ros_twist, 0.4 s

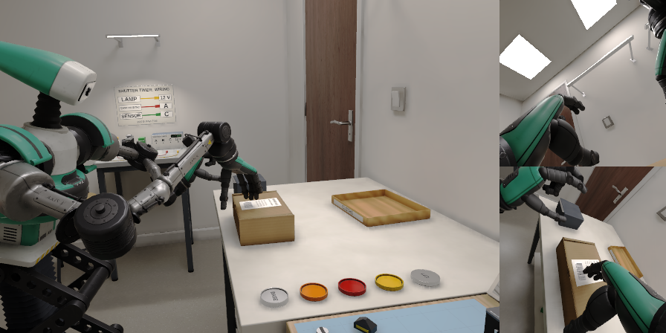R 572 -14 109, -2 -4 -100, 57 82 -5, 96, tips 15 -11 123, 21 105 124, 4 106 125, -13 106 122, -28 104 102. L 541 192 170, 99 11 -8, -8 -7 -99, 80, tips 15 1 124, 24 -94 126, 6 -94 125, -10 -40 66, -21 -40 59. Base. Camera 585 -970 407, 3 98 -21, 100 -4 -4

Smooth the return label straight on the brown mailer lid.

right_twist: {linear: {x: 0.051, y: -0.187, z: 0.083}, angular: {x: 0.24, y: -0.26, z: -0.72}}
right_gripper: {position: 0.096}
right_thumb: {thumb_x: 0.000, thumb_y: 0.000, thumb_z: 0.000}
right_index: {index_x: 0.000, index_y: 0.000, index_z: 0.000}
right_middle: {middle_x: 0.000, middle_y: 0.000, middle_z: 0.000}
right_ring: {ring_x: 0.000, ring_y: 0.000, ring_z: 0.000}
right_little: {little_x: 0.000, little_y: 0.000, little_z: 0.000}
left_twist: {linear: {x: 0.000, y: 0.000, z: 0.000}, angular: {x: 0.00, y: 0.00, z: 0.00}}
left_gripper: {position: 0.080}
left_thumb: {thumb_x: 0.000, thumb_y: 0.000, thumb_z: 0.000}
left_index: {index_x: 0.000, index_y: 0.000, index_z: 0.000}
left_middle: {middle_x: 0.000, middle_y: 0.000, middle_z: 0.000}
left_ring: {ring_x: 0.000, ring_y: 0.000, ring_z: 0.000}
left_little: {little_x: 0.000, little_y: 0.000, little_z: 0.000}
cmd_vel: {linear: {x: 0.000, y: 0.000}, angular: {z: 0.000}}
